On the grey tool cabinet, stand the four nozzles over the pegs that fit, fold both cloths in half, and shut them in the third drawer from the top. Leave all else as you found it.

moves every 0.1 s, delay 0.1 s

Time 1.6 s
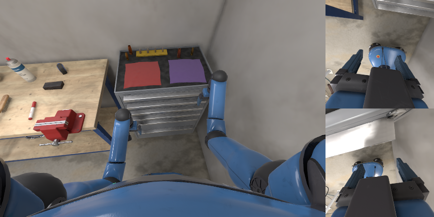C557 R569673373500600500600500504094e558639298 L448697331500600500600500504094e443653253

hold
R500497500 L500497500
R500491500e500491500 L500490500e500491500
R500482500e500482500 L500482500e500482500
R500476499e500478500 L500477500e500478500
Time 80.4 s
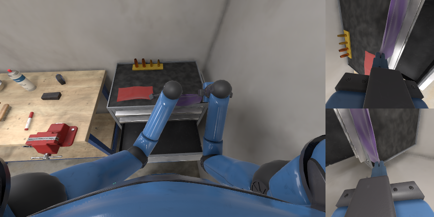C557 R552643364497580560497440580002e551652267 L505643362498580559503559420002e466645274

R494530467 L495531465
R496542479500500500500 L497542478
R499550491497500500500 L498550490497500500500
R500553498495500500500 L499553498495500499500
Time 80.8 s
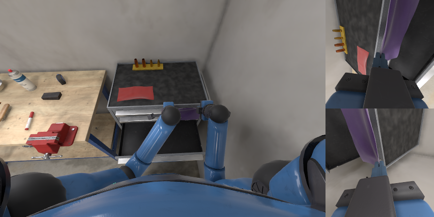C557 R550658351497578562497438578002e550653245 L503658349497578563503563422002e457651261

R500553501495500500500 L500553501495500499500
R500552501495500500500 L500552501495500500500
R500550501495500500500 L500550501495500500500
R499548502496500500500 L500548502496500499500
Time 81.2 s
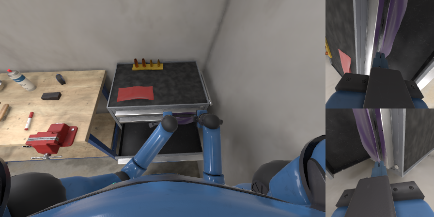C557 R550682351497583556497444583002e550653241 L503682349497583556503556417002e454652258

R499548504497500500500 L499548504496500499500
R500547505497500499500 L499547505497500500500
R500546505497500499500 L500547505497500500500
R500546503496500500500 L500546504496500500500
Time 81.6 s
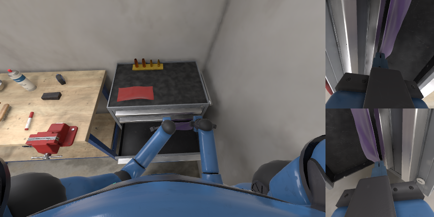C557 R550704353498586551496449586002e550653244 L503704351497586551504551414002e454651260

R500544497495500500500 L500544498495500499500
R500542490494500500500 L501542491494501499500
R501539482493500500500 L501539482493501499500
R501535476491500500500 L501535476491500499500
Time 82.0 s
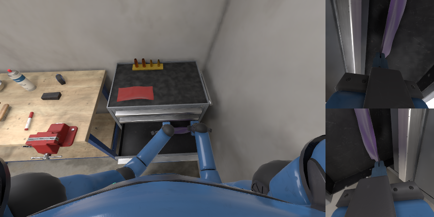C557 R550723351498590544496456590002e550653247 L503723349498590544504544410002e456651262

R501531472490500499500 L501531472490500500500
R501528470489500499500 L501528470489500500500
R501526469488500500500 L501526470488500499500
R502523471488500500500 L502523471488500499500
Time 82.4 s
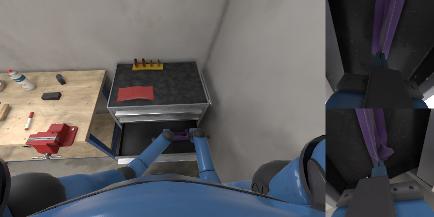C557 R550737338498596529496470595002e550653246 L503737336498595530504530405002e457651262

R502518475490500499500 L502517474489500499500
R501512480492500499500 L501512479491500500500
R500506488495500500500 L500507488495500500500
hold
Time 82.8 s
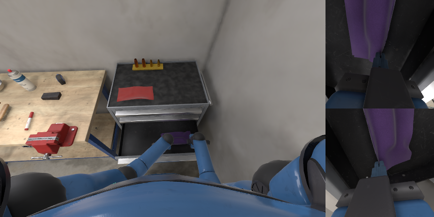C557 R551744328499599516496484599002e550653246 L504744326499599516504516401002e458650263

hold
R500500500
R500500500500500500516 L500499500500500500516
hold
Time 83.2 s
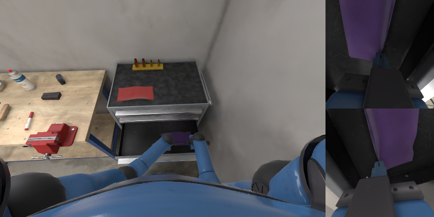C557 R551745328499599515496484599002e550653246 L504745326499599515504515401002e458650263

hold
hold
hold
hold
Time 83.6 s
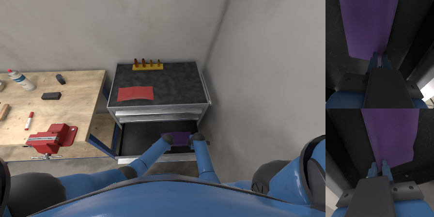C557 R551745328499599515496485599018e550653246 L504745326499599515504515401018e458650263

R500498499499500500500 L500499499499500500500
R500490495495500499500 L501490495496500500500
R501479492492500499500 L501479492493500499500
R500465496 L500465496495500499500
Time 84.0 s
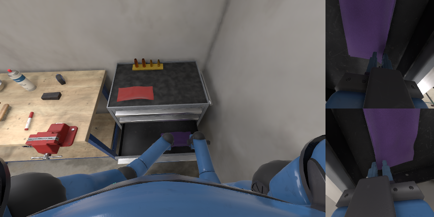C557 R551740326500600509495491599018e550653246 L504740324500600509504509401018e457651262

R498455502500500500500 L499454503499500500500
R491451507503500500500 L492451507503500500500
R483453510504500500504 L484452510505499500504
R474457512506500500500 L474456512506499501500
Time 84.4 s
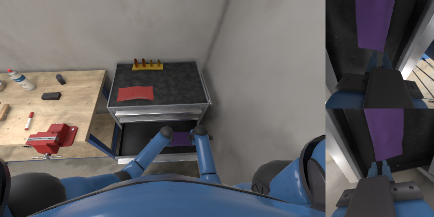C557 R548722328500599511496489599018e550653242 L502722326500599511505511401018e453652258

R467461514507500501507 L468461515507500501507
R464462515507499501500 L465462515507500501500
R464462515507499501503 L464462515507499501503
R464462514507499501500 L464462515508499501500
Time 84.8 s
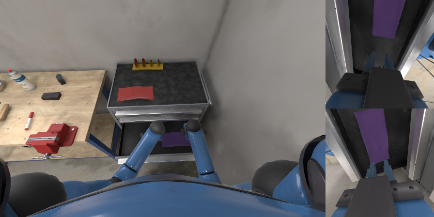C557 R534704334499598522495478597028e552653243 L488704332500598521505521402028e447653252

R464462514507500501503 L465463515508500501500
R464463514507500501500 L464462515508500501500
R464463515507499501503 L464462515508499501505
R464462515507499501500 L465463514507499501500
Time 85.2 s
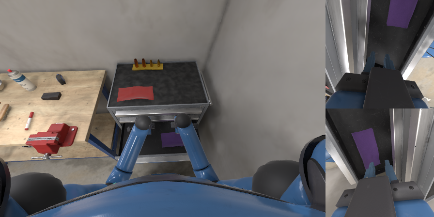C557 R516685341498594534494466594034e549653252 L470685339499594534506534406033e443653248

R464462515507500501500 L465462515507499501503
R464464516506500500500 L464463517506499501500
R464467519504499500504 L464466519505500501500
R464472525 L464472524501500501500
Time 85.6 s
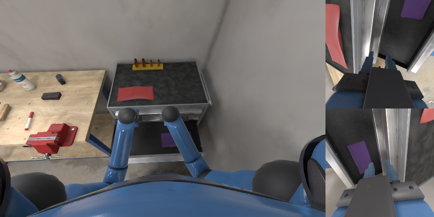C557 R502671348498591542494458591038e543652261 L456671345498591541506542409036e444653250

R465478531497500500500 L465479530497499501500
R467486536493500500500 L468486536493499500500
R469493539490500500500 L470493539490500500500
R471498541488500499500 L472497540488500500500
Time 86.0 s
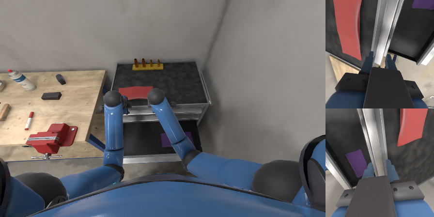C557 R485662364498594533494467594038e526643285 L440662361498594533506533406036e442649274

R473499540487500499500 L474498538488500499500
R479499533490500500500 L478498531490500499500
R485499524493500501500 L484499523493500500500
R492499511496500501500 L492499511496500500500
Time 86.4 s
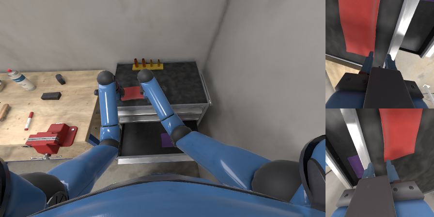C557 R476662378499598517494483598038e517628303 L430662375499598518506518402036e438639293

hold
R501499499
hold
hold
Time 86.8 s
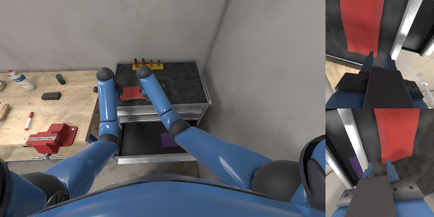C557 R475662380499599517494483598038e516626305 L429662376499599517506517402036e437638295

hold
hold
hold
R500510503497500499500 L498509504497500500500
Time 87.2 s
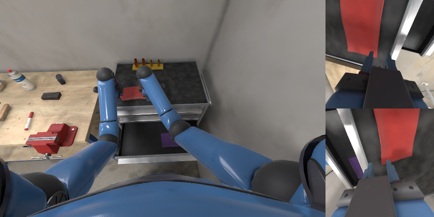C557 R475662380499599517494483598038e516626304 L430662376499599517506517402036e437638294

R500519507493500499500 L495519507493500500500
R500522509492500499500 L494523509493500500500
R499522508494500500500 L495523509494500500500
R499518504497500500500 L497518505496500501500
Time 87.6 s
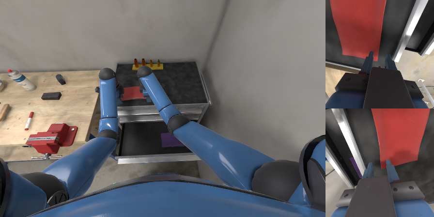C557 R475672383500600506494494600038e515620310 L427671380499600506506506400036e436635299

R500512500499500500492 L500512501499500501494
R500505499 L501505500
R500503500500500500484 L501503501500500500485
R500503501
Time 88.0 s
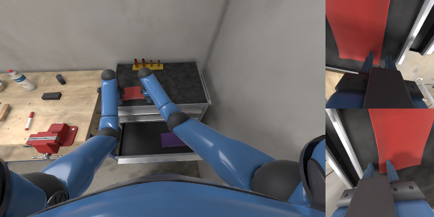C557 R474674384500600506494494600023e514619313 L427674381498600505506505400029e436634302

R500503503500500500489 L500502504500500499484
R500502503
R501502502499500500493 L500501502500500500493
R501502502499500500493 L500501501500500500493
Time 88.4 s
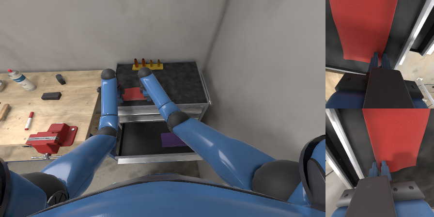C557 R474674385500600505494495600009e514618313 L427674382499600506506506400003e436634301

L500502501500500500495
R500502501
L500502501
R501503500500500500495
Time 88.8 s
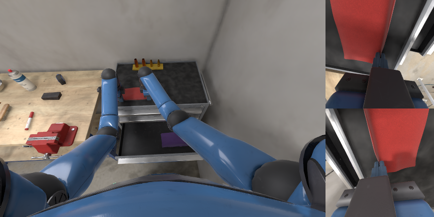C557 R474674385500600505494495600003e514617313 L427674382499600506506506400002e436634302

hold
hold
R501501500 L500501500
R501496500 L500495500
R501491500 L500490499
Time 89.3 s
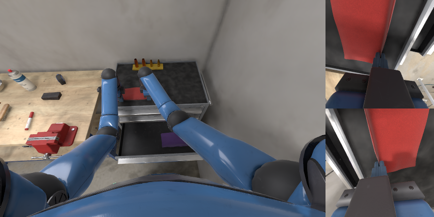C557 R474673385500600505494495600002e514618313 L427673382499600505506506400002e436634302

R501491499 L500491499
hold
hold
hold
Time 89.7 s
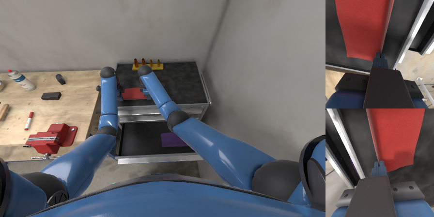C557 R474671384500600505494495600002e514618312 L427671381499600505506506400002e436633302

R500490502505500500500 L499490502505500500500
R500478503511500501500 L499478503510500501500
R500469500515500501500 L500470500514500501500
R500464495517501501500 L500465495517500501500
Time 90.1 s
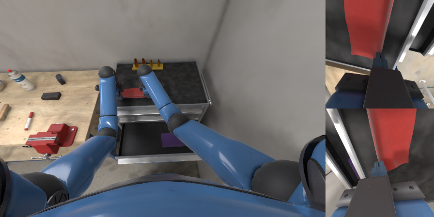C557 R474665385499599516494484598002e516624307 L427665382498599516506516401002e437636297

R501462488518501501500 L500462488518500501500
R502463482518500500500 L501462482517500501500
R502466474517500500500 L502466475517500501500
R504472467517500501500 L503473468517500501500
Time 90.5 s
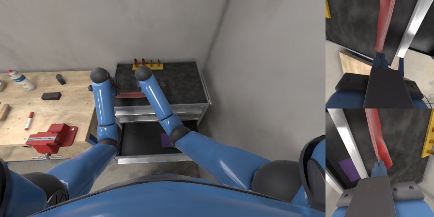C557 R475648379497591542495458591002e517634295 L428648376497591542506542409002e437643286

R506485459515501501500 L506486460514501501500
R508499454512501500500 L508498455511501501500
R509510453509501499500 L508509454509501501500
R508518456507501500500 L508518457507501500500
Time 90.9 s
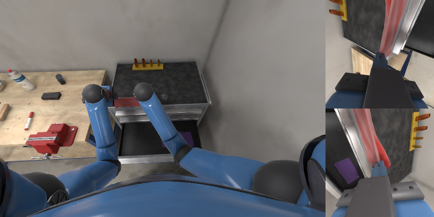C557 R477644361497580560496440580002e524646276 L430643358497581559504559419002e440652262

R506532467503501500500 L505532468
R503544480499500500500 L503544480500500500500
R501551491496500500500 L501551491497500500500
R501553499495500500500 L500552498495500500500
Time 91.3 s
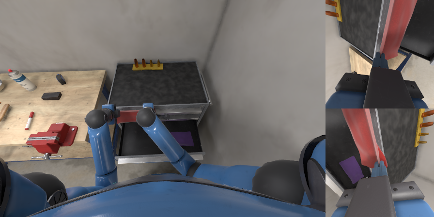C557 R479659348497578562497438578002e534651265 L432659346497579562504562421002e443653241

R500552502495500500500 L500552501495500500500
R500552501495500500500 L500551501495500500500
R500550501495500500500 L499550501495500500500
R500549502496500500500 L499549502496500500500
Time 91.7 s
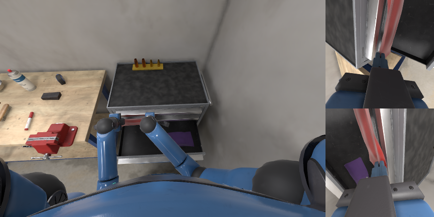C557 R480682348498583556497444583002e538652262 L432682346498583555504555417002e444653237

R500548504496500499500 L500547503497500500500
R500547505496500500500 L500546504497500500500
R500546506497499500500 L499546505496500500500
R500546504497499500500 L499546504496500500500
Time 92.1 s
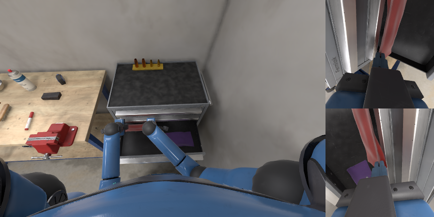C557 R480704350498586551496449586002e537651264 L432704348498586550504551414002e443653239

R500545498495500500500 L500544497496500500500
R501543490494500500500 L501542489494500500500
R501538482492500500500 L501538482492500500500
R501535476491500500500 L501534476491500500500
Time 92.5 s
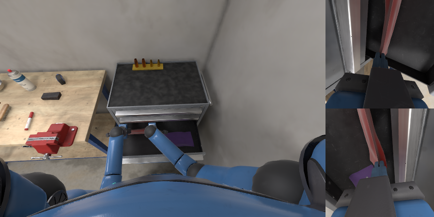C557 R480724347498590544496456590002e535651266 L433724345498590543504543410002e443653242

R501532473490500499500 L501531471490499500500
R502528470488500499500 L501528470489499500500
R502525470488500500500 L501525470488500499500
R502523471488500500500 L501522471488500499500
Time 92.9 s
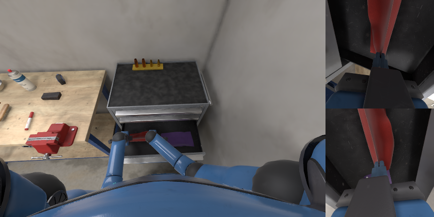C557 R480736337499595531496469595002e534650266 L433736334498595531505531405002e443653241

R501518474489500499500 L501517474490500500500
R501512479492500499500 L501512480492500500500
R501506489495500500500 L500507488495500500500
R500502497
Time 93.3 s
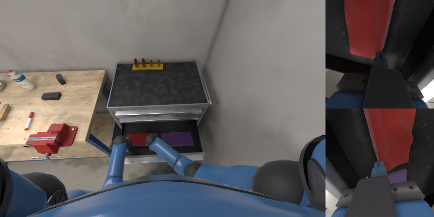C557 R481744325500599516496484599002e533650267 L433744323499599515505515401002e443653241

hold
R500499500
hold
R501500500500500500516 L500499500500500500516
hold
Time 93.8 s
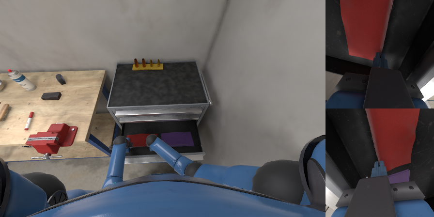C557 R481745325499599515496485599002e533650267 L433745322499599515505515401002e443653241

hold
R500499500
hold
hold
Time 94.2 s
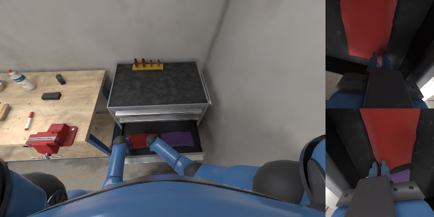C557 R481745325499599515496485599018e533650267 L433744322499599515505515401018e443653241

R500498499 L500498499499500500500
R500490495496500499500 L501491496496500500500
R501479491492500499500 L501481493493501500500
R501465496 L501468496
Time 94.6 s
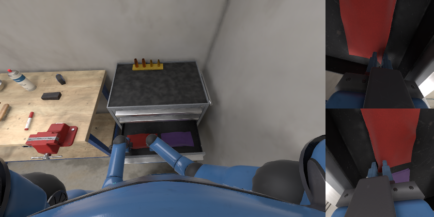C557 R481741323500599511496489599018e534650266 L434741321499599511504511401018e443653241

R503456501500500500504 L501459499500500499497
R513455504504500500500 L503460492505500500497
R526460503506500500511 L505465481508500500500
R537469502507500500500 L507478468511500500500
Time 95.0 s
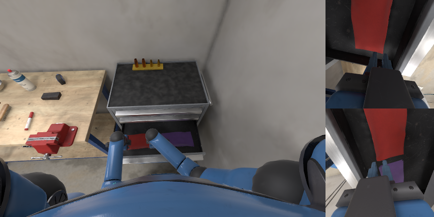C557 R485723324499599512496488599029e542653258 L434725318499599513504513401018e445652229

R545477501508500500507 L508490460513500501493
R549481500509500500500 L509496456514500501500
R549481500509500500506 L509498456514500501500
R549481500508500500500 L508501458514500500500
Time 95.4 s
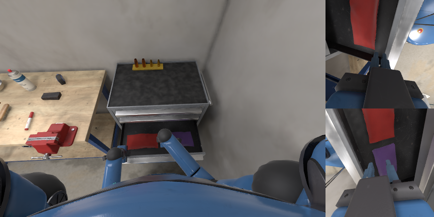C557 R504712324499597524496476597042e554653244 L438720301499595532504532405010e447642202

R549482501509500500507 L507506462515500500496
R548482501509500499500 L505517474513500501500
R549481501509500499507 L503526486511500501495
R549481501509500500500 L501526495509500500500
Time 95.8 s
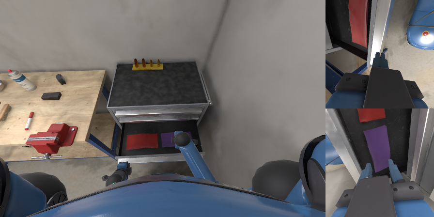C557 R526704324498593536496464593056e559650228 L440725287498586550503551414000e446634189

R547482501509500500504 L500522497507500500500
R539485500507501499500 L499513499504500500500
R529489500505501499500
R517493501 L500500500500500500500
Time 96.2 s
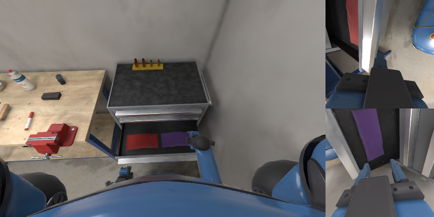C557 R544697324498589546496454589060e553647217 L441733286498581558503558419000e449635190

R506498500
R501500500501500500500
hold
hold
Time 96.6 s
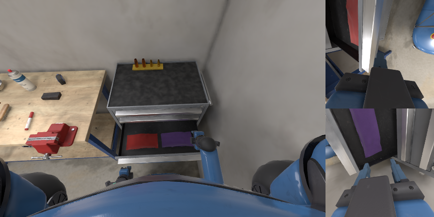C557 R547696324498588548496452588060e552647216 L441733285498582558503558419000e448635190

L500500510501500500500
L500500521502499500500
L499500530503499500500
L498500539505500500500
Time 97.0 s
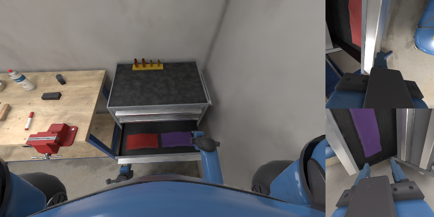C557 R547696324498588548496452588060e552647216 L440733291497581559504559420000e445638194

L497500548507500501500
L497500551508500501500
L498499552508500500500
L497499551507500500500
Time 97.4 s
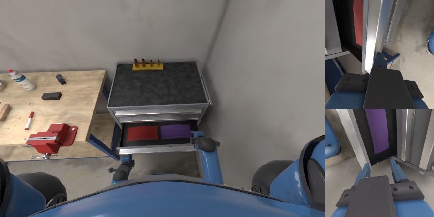C557 R547696324498588548496452588060e552647216 L440734311497574567503567426000e444645208

L497499550507500501500
L498499550508500501500
L498499550508500500500
L497499548507500500500
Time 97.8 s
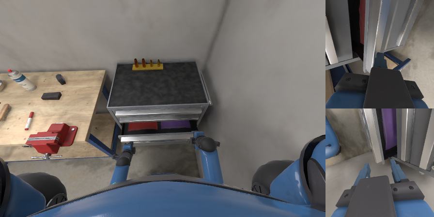C557 R547695324498588548496452588060e552647216 L439734334496566575503575434000e443651225

L498499541506500500500
L498499533504500500500
L499499525502500500500
L499499518502500500500
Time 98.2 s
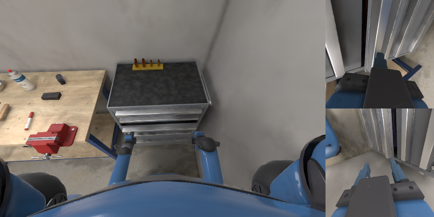C557 R547696324498588548496452588060e552647216 L438733350496560580503580440000e443653238

L499499516
L499499515501500500500
L500500509
L500501501
